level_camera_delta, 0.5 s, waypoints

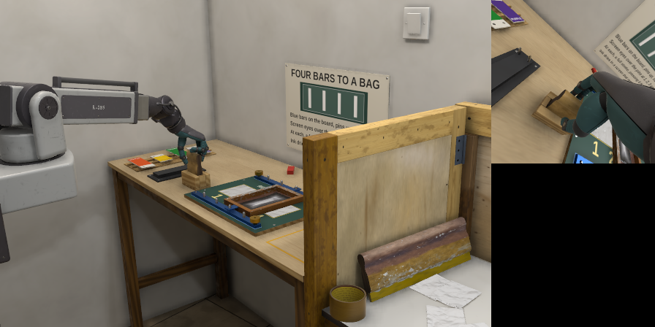R -206 545 1856, 0 100 0, 82 0 57, 42, tips 15 19 122, 24 76 123, 6 76 123, -9 31 78, -18 32 70. Base. Camera 645, -1 29 96, 100 4 0

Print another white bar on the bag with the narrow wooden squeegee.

R503502500500500500486t500507500i500492500m500492500r500500499l500501500 B500500500
